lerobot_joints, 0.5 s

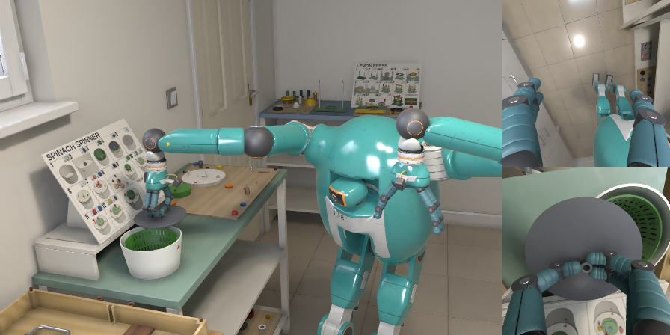R joints 126 13 110 83 79 88 100, 529 -450 137, 6 0 -100, 98 20 6, 7, tips 0 -15 129, 12 8 130, -12 10 131. L joints 110 87 -57 117 -64 105 -28, 390 260 234, 0 0 -100, 0 -100 0, 126, tips 0 75 145, 12 -74 147, -12 -74 147. Torso joints 433. Base. Camera 1492 643 775, -75 -57 -33, -59 80 -5
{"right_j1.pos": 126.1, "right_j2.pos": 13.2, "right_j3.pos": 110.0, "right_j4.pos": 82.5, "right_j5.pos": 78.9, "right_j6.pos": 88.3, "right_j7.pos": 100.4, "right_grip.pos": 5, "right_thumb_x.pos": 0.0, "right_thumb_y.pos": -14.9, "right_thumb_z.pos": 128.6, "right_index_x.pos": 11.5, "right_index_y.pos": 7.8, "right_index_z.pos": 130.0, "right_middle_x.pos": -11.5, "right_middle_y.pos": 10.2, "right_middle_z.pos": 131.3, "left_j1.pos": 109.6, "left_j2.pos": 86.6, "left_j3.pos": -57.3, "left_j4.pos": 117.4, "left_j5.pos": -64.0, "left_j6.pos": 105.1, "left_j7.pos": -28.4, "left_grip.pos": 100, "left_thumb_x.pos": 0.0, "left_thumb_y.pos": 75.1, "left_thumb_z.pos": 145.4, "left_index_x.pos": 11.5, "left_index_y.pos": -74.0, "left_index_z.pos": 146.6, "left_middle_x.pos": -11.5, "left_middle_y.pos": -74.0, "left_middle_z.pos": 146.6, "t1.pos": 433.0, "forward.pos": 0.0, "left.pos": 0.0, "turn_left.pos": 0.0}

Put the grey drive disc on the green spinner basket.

{"right_j1.pos": 121.4, "right_j2.pos": 15.0, "right_j3.pos": 111.6, "right_j4.pos": 66.9, "right_j5.pos": 82.1, "right_j6.pos": 87.4, "right_j7.pos": 111.7, "right_grip.pos": 0, "right_thumb_x.pos": 0.0, "right_thumb_y.pos": -7.4, "right_thumb_z.pos": 125.0, "right_index_x.pos": 11.5, "right_index_y.pos": 1.9, "right_index_z.pos": 126.6, "right_middle_x.pos": -11.5, "right_middle_y.pos": 0.3, "right_middle_z.pos": 125.3, "left_j1.pos": 109.6, "left_j2.pos": 86.7, "left_j3.pos": -57.3, "left_j4.pos": 117.4, "left_j5.pos": -63.9, "left_j6.pos": 105.1, "left_j7.pos": -28.4, "left_grip.pos": 100, "left_thumb_x.pos": 0.0, "left_thumb_y.pos": 75.1, "left_thumb_z.pos": 145.5, "left_index_x.pos": 11.5, "left_index_y.pos": -74.0, "left_index_z.pos": 146.6, "left_middle_x.pos": -11.5, "left_middle_y.pos": -74.0, "left_middle_z.pos": 146.6, "t1.pos": 433.0, "forward.pos": 0.1, "left.pos": 0.0, "turn_left.pos": 0.0}
